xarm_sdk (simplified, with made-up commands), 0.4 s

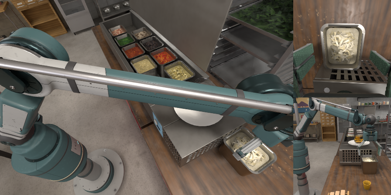R 947 -551 157, 0 0 -100, -100 -4 0, 160. Camera 552 -579 779, 17 59 -79, 90 -43 -13
arm.set_servo_cartesian([946.8, -551.0, 157.3, -180.0, -0.1, -87.8])
arm.set_gripper_position(828)

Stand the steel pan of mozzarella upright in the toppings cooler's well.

arm.set_servo_cartesian([946.2, -551.1, 122.0, -179.9, -0.1, -87.4])
arm.set_gripper_position(621)
